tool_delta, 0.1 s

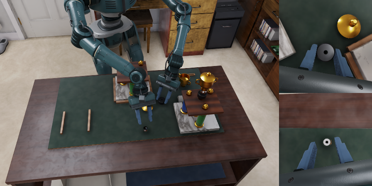R 21 838 566, 15 85 -50, -95 -3 -32, 41. L 114 894 733, -29 85 -44, -84 -1 54, 37. Base. Camera 925, 0 76 66, 100 1 0

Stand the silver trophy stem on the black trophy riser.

R502499507503502496500 L500500500500500500491 B500500500
